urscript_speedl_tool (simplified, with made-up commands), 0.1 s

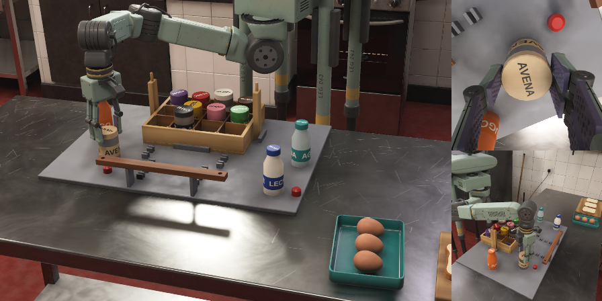R -319 761 1563, 0 100 0, -74 0 -67, 51. Base. Camera 1738, -1 47 88, 100 3 0

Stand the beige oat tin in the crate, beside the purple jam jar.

speedl(in_tool([0.011, -0.040, -0.131, 0.00, 0.00, 0.00]), a=5)
rq_move(168)
set_base([0.000, 0.000, 0.00])
